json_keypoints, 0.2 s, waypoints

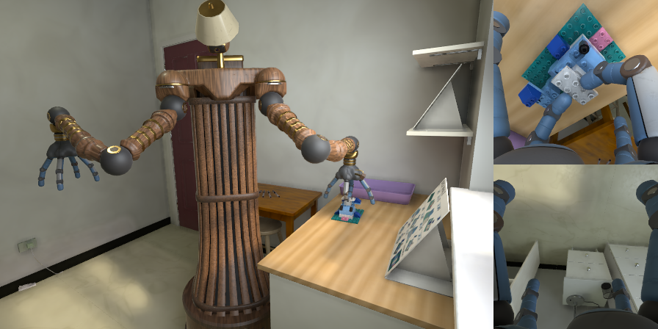R 230 -701 286, 0 0 -100, 98 17 0, 195, tips 0 -110 179, 109 0 179, 0 109 179, -109 0 179. L 183 616 97, 0 0 -100, 81 -59 0, 25, tips 0 22 163, 115 0 177, 0 -22 163, -115 0 177. Base. Camera 1487 -11 566, -98 8 -20, 9 100 -4
{"right": {"points": [229.9, -700.8, 406.2, 123.8, -719.5, 286.3, 335.9, -682.2, 286.2], "thumb": [0.0, -109.6, 178.9], "index": [109.4, 0.0, 179.0], "middle": [0.0, 109.4, 179.0], "ring": [-109.4, 0.0, 179.0]}, "left": {"points": [182.8, 615.8, 216.8, 200.5, 603.0, 96.7, 164.7, 629.4, 96.8], "thumb": [0.0, 22.0, 163.1], "index": [115.4, 0.0, 177.1], "middle": [-0.1, -22.1, 163.2], "ring": [-115.3, 0.0, 177.1]}, "base": [0.0, 0.0, 0.000]}

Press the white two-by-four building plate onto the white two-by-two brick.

{"right": {"points": [229.9, -700.9, 406.3, 123.8, -719.5, 286.3, 335.9, -682.1, 286.3]}, "left": {"points": [183.1, 615.7, 214.6, 195.2, 606.7, 94.6, 171.1, 624.4, 94.6], "thumb": [0.0, 10.0, 154.1], "index": [116.4, 0.0, 177.1], "middle": [0.8, -4.1, 150.0], "ring": [-115.2, 0.0, 177.2]}, "base": [0.1, -0.1, 0.000]}
